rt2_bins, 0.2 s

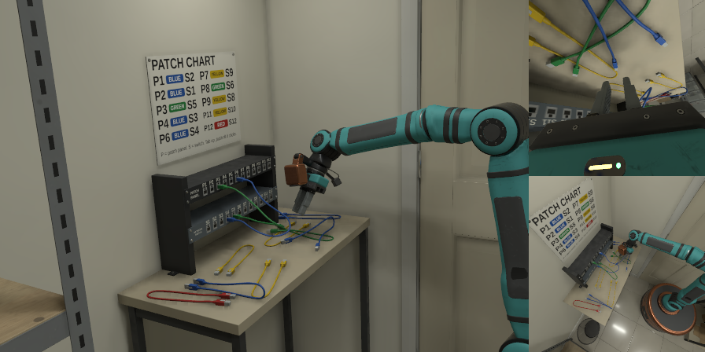R 747 37 100, 18 50 -84, -94 35 0, 23. Camera -175 1374 599, 60 -76 -23, -79 -61 -6

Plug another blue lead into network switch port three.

0 132 138 111 104 138 119 202
